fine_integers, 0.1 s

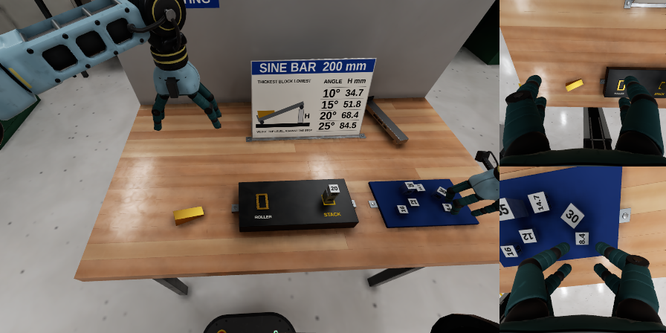R 381 -587 964, 0 0 -100, -13 -99 0, 35, tips 18 -26 131, 19 25 131, -19 25 131, -19 -26 131. L 533 116 1163, 0 0 -100, 0 -100 0, 112, tips 19 66 131, 19 -66 131, -19 -66 131, -19 66 131. Base. Camera 128 -6 1515, 60 -3 -80, -5 -100 0
38149,-58713,96419,31304,-2122,34,3478,1833,-2555,13097,1857,2543,13086,-1857,2523,13091,-1857,-2576,13099,53286,11566,116335,-31397,-3,34,11170,1855,6611,13104,1857,-6611,13102,-1857,-6611,13103,-1857,6616,13100,0,0,0

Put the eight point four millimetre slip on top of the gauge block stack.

38063,-58707,95613,31305,-2113,36,3478,1833,-2638,13094,1857,2517,13083,-1857,2476,13075,-1857,-2585,13093,53260,11576,116345,-31400,-3,44,11170,1855,6611,13104,1857,-6611,13102,-1857,-6611,13103,-1857,6615,13100,-21,25,-1
